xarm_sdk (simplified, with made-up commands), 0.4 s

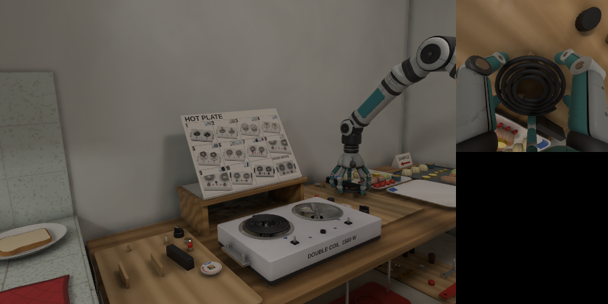R 680 -32 46, 0 0 -100, 98 -19 0, 127, tips 0 -72 147, 68 -22 147, 43 57 147, -43 58 147, -68 -23 147. Base. Camera -158 1017 446, 86 -48 -18, -49 -87 -5
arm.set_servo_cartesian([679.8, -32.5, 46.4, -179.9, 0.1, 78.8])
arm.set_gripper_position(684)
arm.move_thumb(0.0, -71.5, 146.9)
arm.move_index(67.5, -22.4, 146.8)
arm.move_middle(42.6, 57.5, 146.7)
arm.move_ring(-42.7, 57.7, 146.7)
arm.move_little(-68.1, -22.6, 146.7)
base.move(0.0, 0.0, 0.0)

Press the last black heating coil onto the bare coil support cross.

arm.set_servo_cartesian([679.5, -31.4, 63.8, -179.9, 0.1, 78.8])
arm.set_gripper_position(603)
arm.move_thumb(0.0, -48.7, 146.1)
arm.move_index(33.4, -10.5, 143.8)
arm.move_middle(19.9, 28.3, 143.8)
arm.move_ring(-20.0, 27.6, 143.7)
arm.move_little(-33.1, -10.6, 143.8)
base.move(-0.1, 0.1, 0.0)
